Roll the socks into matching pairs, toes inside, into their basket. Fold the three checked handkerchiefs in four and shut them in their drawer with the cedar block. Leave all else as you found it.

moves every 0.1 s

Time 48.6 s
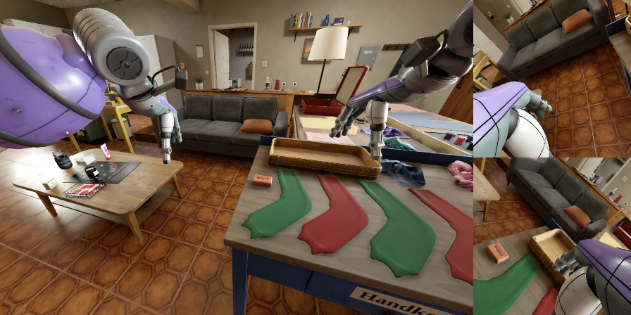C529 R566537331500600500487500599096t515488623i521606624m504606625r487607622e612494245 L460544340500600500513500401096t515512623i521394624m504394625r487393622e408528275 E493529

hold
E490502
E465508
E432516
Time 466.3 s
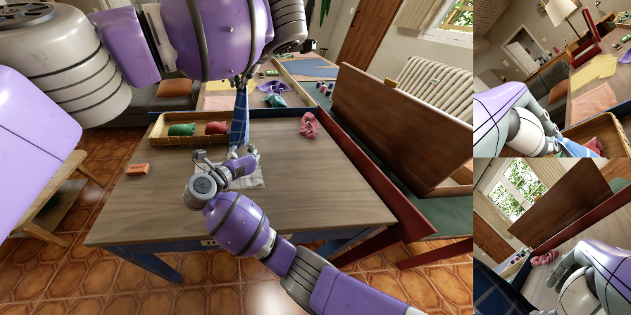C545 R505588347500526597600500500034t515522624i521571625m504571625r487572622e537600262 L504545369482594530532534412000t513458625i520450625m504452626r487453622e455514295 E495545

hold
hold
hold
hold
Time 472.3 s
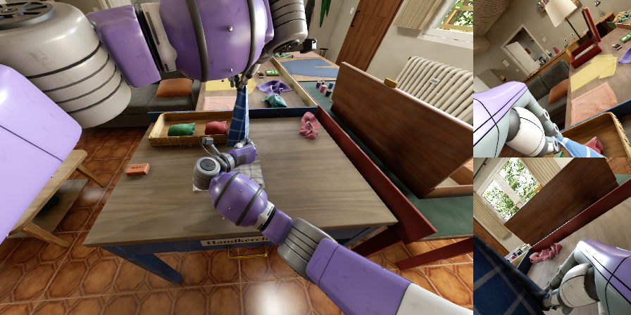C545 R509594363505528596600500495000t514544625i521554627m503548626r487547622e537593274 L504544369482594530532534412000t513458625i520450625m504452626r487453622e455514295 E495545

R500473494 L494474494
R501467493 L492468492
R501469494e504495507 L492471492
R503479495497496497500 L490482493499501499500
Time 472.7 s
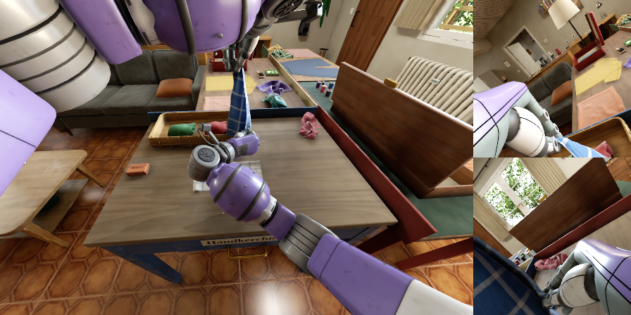C545 R509580361504528596600499496000t514544625i521554627m503548626r487547622e538591276 L501531366482594530532534412000t513458625i520450625m504452626r487453622e452509293 E495545

R505488496495491494500 L488494494498502498500
R506493496494489493500 L488499494497502498500
R506493496494489493500 L488500494497502498500e484497498
R506493496494489493500 L488500494498502498500
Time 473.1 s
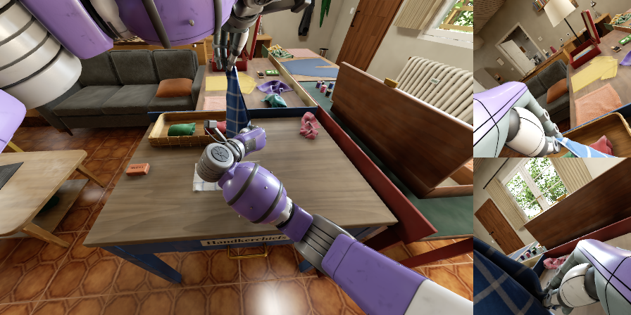C545 R511577359492537593599489512000t515544625i521554627m503548626r487547622e547592276 L495531363486595527530530410000t513458625i520450625m504452626r487453622e445508292 E495545

R505493497493489493500 L487500494498502498500
R505493497493489493500 L488502494497502498500
R505492497494489493500 L488502494497502498500
R505492496494489493500 L488501494497502498500
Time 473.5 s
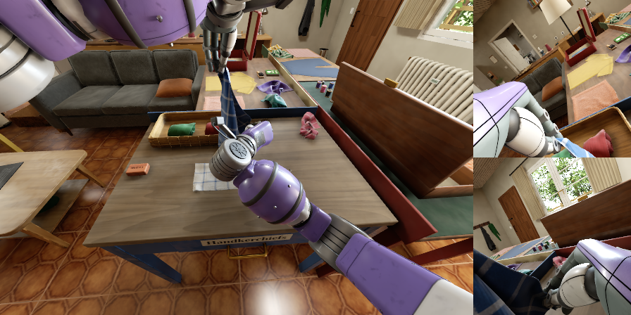C545 R513574357482547586594481530000t515544625i521554627m503548626r487547622e555592276 L490531360489596524528526408000t513458625i520450625m504452626r487453622e437508291 E495545

R505491496493489493500e520493504 L488501494498502498500
R505491497493489494500e519492505 L489502494498502498500
R505491497493489494500e517493505 L489502494497502498500
R504491497493489493500e516493505 L489502494497502498500
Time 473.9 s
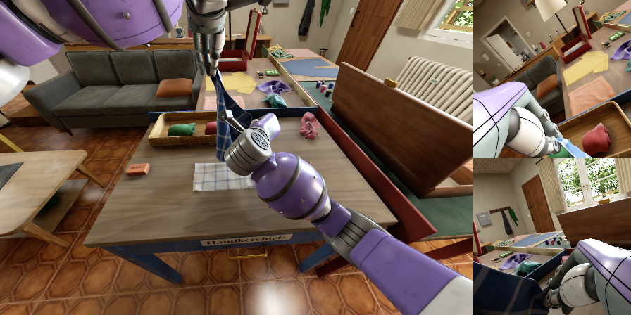C545 R514571355474558577585477547000t515544625i521554627m503548626r487547622e563589278 L486532357493597521526522406000t513458625i520450625m504451626r487453622e431509290 E495545

R503491497494489493500m501493497 L489502494498502498500
R503490497494489493500 L489503494498502498500
R503490497493489493500 L489503494497502498500
R504490497493489494500t502521492 L489503494497502498500
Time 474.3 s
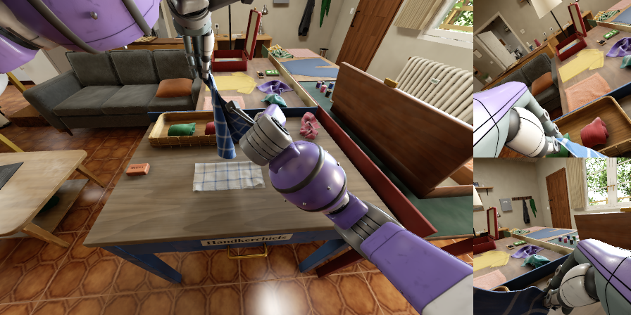C545 R515568353469567568575474561000t515544625i521554627m503548626r487547622e568585280 L481533355496598519524519405000t512458624i520450625m504451626r487453622e424511288 E495545

R504490497493489494500 L490503494498503498500
R503490497493489493500 L490503494498502498500
R502490498493489493500 L490504494497502498500
R501489498494489493500e510485509 L491504494497502498500
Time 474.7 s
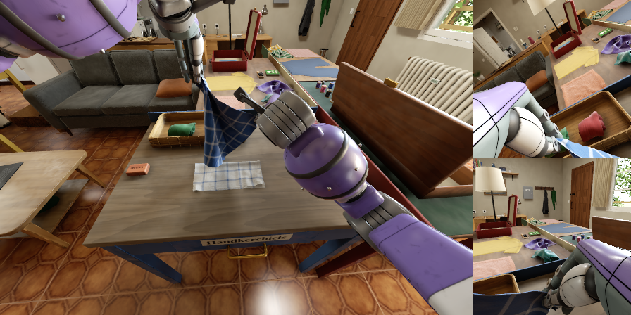C545 R516563352466578553559474576000t515544625i521554627m503548626r487547622e572580283 L477535352500599515521514403000t512458624i520450625m504451626r487453622e419513286 E495545

R502489497494489493500 L491504494498502498500
R502489497493489493500 L491504494498502498500e487501493
R502489497493489494500 L490504494498502498500
R501489498493489494500 L491504494497502497500
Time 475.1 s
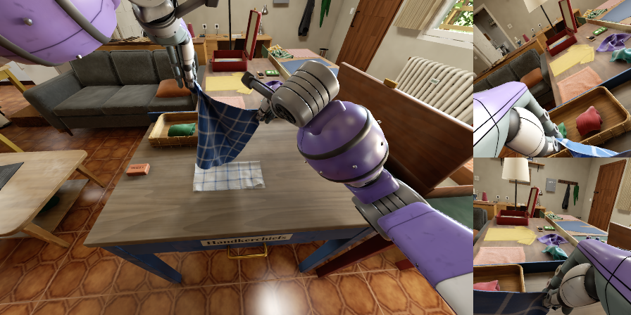C545 R517559350466586539543477587000t515544625i521554627m503547626r487547622e576574287 L473537349504599512518511402000t512458624i520450625m504451626r487453622e413515283 E495545

R500490498493489493500 L492505494497502497500
R500488498494489493500 L492505494498502498500
R500488497494489494500 L492505494498502498500
R500488497493489493500 L492505494498503498500
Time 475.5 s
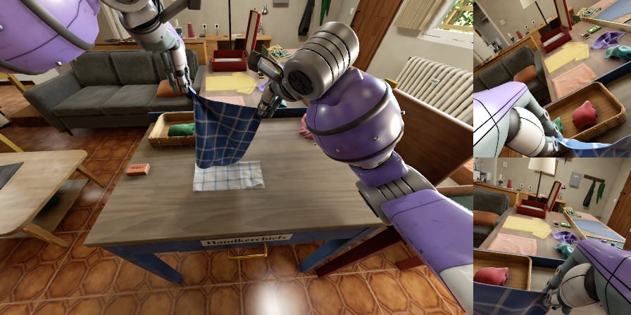C545 R517554348470592525525482595000t515544625i521554627m503548626r487547622e576568290 L470539346508599508515507401000t512458624i520450625m504451626r487453622e408517281 E495545

R500489497493489493500 L492505494497503498500
R499488497493489493500e503478510 L492506494497502498500
R498487497494489493500e507472510 L493506494498502498500
R498488497494489494500e507472508 L494506494498502498500
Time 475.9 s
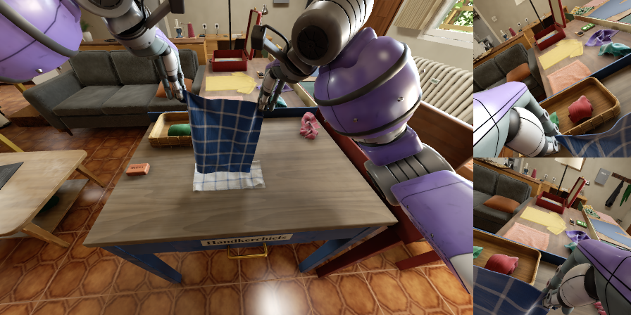C545 R517549346477597512508490599000t515544625i521554627m503548626r487547622e577558295 L466541343511599505512504401000t512458624i520450625m504451626r487453622e404519278 E495545

R498488497493489494500e505471507 L493506494498502498500
R498488498493489493500e505471506 L494506494497502498500
R498488498494490494500e501474506 L494506494498502498500
R499492498496494497500e501484503 L496504496
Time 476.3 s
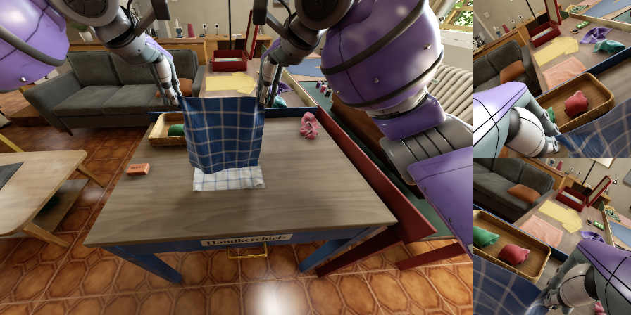C545 R517545345485599500493499600000t515544625i521554627m503548626r487547622e579546297 L464544341514599502509500400000t512458624i520450625m504451626r487453622e401522275 E495545

R499497499499498499500
L501500500499500500500
hold
hold
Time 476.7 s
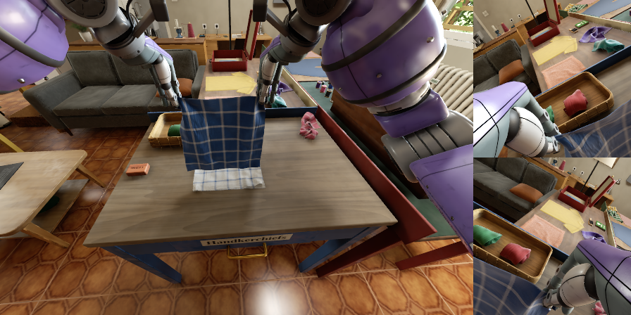C545 R516544345486599499491500600000t515545625i521555627m503547626r487547622e579544298 L464544340514599501509500400000t512458624i520450625m504451626r487453622e400522275 E495545

hold
hold
hold
hold
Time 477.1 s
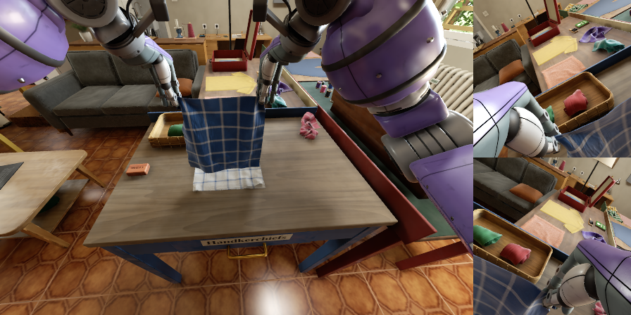C545 R516544345486599499491500600000t515544625i521555627m503548626r487547622e579544298 L464544340514599501509500400000t512458624i520450625m504451626r487453622e400522275 E495545

hold
B494500500
B481500500
B465500500
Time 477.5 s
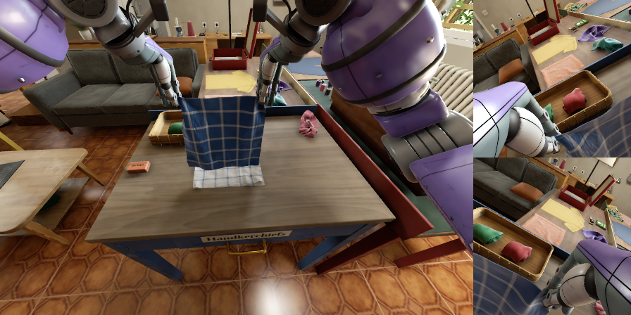C545 R516545344486599499491500600000t515544625i521555627m503547626r487547622e579544298 L464545340514599500509499400000t512458624i520450625m504451626r487453622e400522276 E495545

L500497495501500500500 B453500500
B449500500
B450500500
B459500500
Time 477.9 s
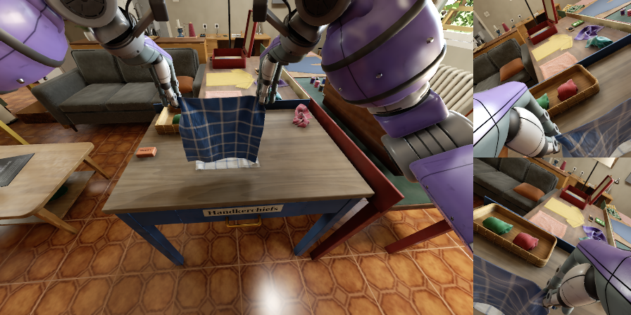C545 R516544345486599499491499600000t515544625i521555627m503547626r487547622e579545301 L464544341514599501509500400000t512458624i520450625m504451626r487453622e400522278 E495545

B474500500
hold
hold
R500503505
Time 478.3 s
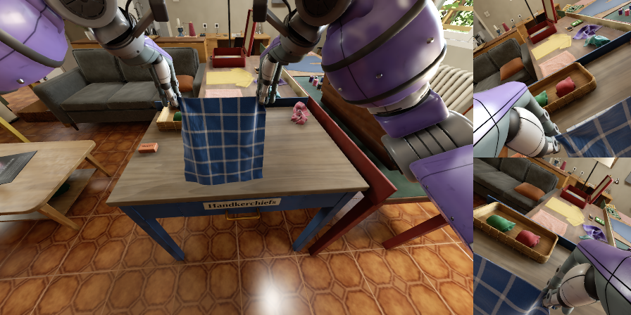C545 R516544345486599499492500600000t515544625i521555627m503547626r487547622e579544297 L464544340514599501509500400000t512458624i520450625m504451626r487453622e400522274 E495545

hold
hold
hold
hold
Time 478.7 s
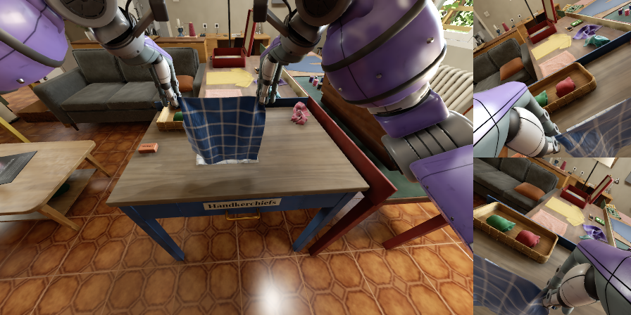C545 R516544345486599499491499600000t515544625i521555627m503547626r487547622e579545298 L464544341514599501509500400000t512458624i520450625m504451626r487453622e400522275 E495545

hold
hold
hold
hold
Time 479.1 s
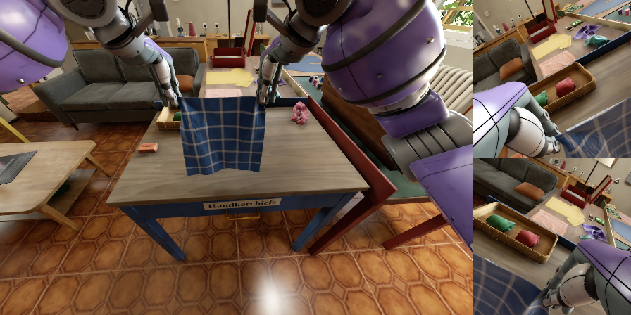C545 R516544345486599499491500600000t515544625i521555627m503547626r487547622e579545298 L464544341514599501509500400000t512458624i520450625m504451626r487453622e400522275 E495545

R501502494e506496498 L500502494
R501504487e513494495 L501504487
R502504484e515492494 L501504483
R502504484e515491494 L501504484
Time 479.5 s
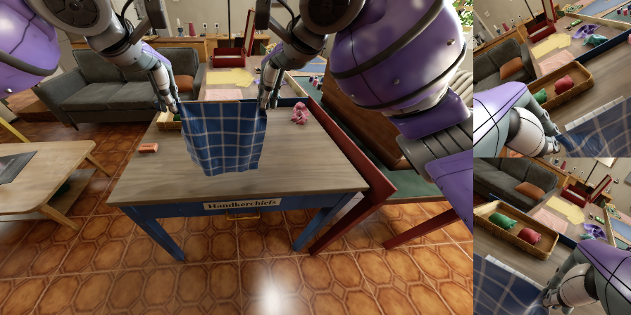C545 R517546339486599499492499600000t515544625i521555627m503547626r487547622e584543296 L464546335514599502509500400000t512458624i520450625m504451626r487453622e398522273 E495545

R502504485e514491494 L500505484
R502504485e512490494 L501505485
R502503485e514489493 L501504484
R502505485e512490493 L501505484
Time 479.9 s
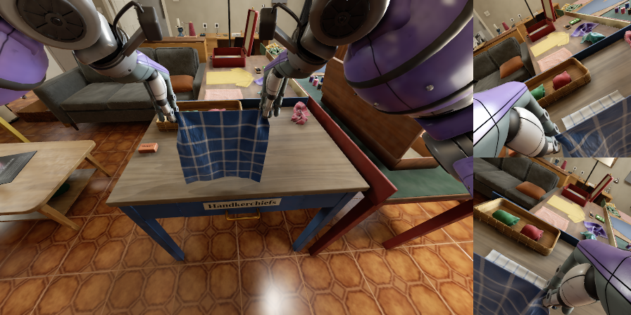C545 R518548333486599500492499600000t515544625i521555627m503547626r487547622e590538293 L465548328514599502509500400000t512458624i520450625m504451626r487453622e396523271 E495545

R502508487499500500500e510496494 L501508487
R501511489 L500511489
R501513490 L501513490
R500512491 L501513491
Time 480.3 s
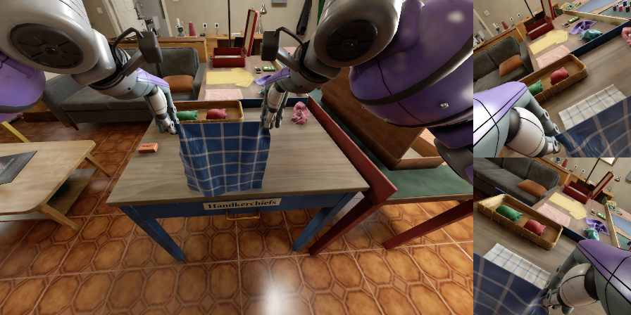C545 R518552328486599499492500600000t515544625i521555627m503547626r487547622e593539291 L465552324514599501509500400000t512458624i520450625m504451626r487453622e394525269 E495545

R500508494 L500508494
hold
hold
hold
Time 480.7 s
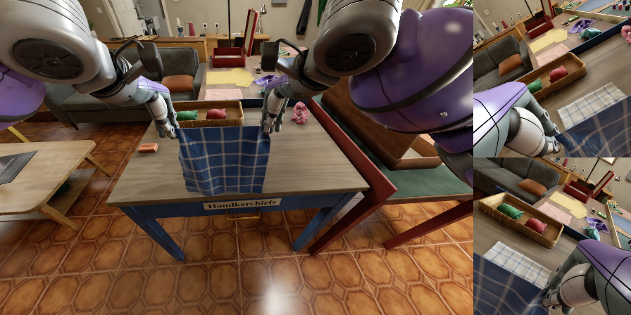C545 R518554327486599499492500600000t515544625i521555627m503547626r487547622e594540290 L465554322514599501509500400000t512458624i520450625m504451626r487453622e393526268 E495545

hold
hold
hold
hold
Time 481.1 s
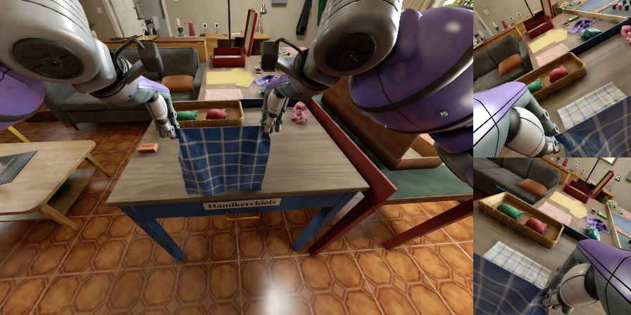C545 R518554327486599499492500600000t515544625i521555627m503547626r487547622e594540290 L465554322514599501509500400000t512458624i520450625m504451626r487453622e393526268 E495545

hold
hold
hold
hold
